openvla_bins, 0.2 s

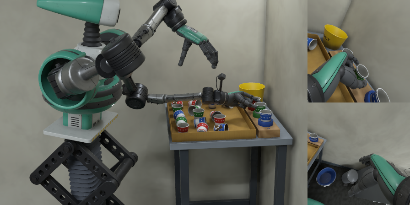R 149 -133 1521, 4 95 32, 96 5 -28, 96, tips 15 -12 123, 21 106 124, 4 106 125, -13 107 122, -28 104 102. L 456 5 1994, 87 40 -29, -43 30 -85, 41, tips 15 -8 125, 15 -85 126, 6 -43 74, -10 -41 66, -21 -39 60. Base. Camera 748, -4 -95 -32

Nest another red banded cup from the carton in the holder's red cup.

128 128 128 128 128 128 255 128 128 128 128 128 128 128 128 128 128 128 128 128 128 128 107 132 127 135 123 143 109 128 128 128 128 128 128 128 128 128 128 128 128 128 128 128 128 128 128
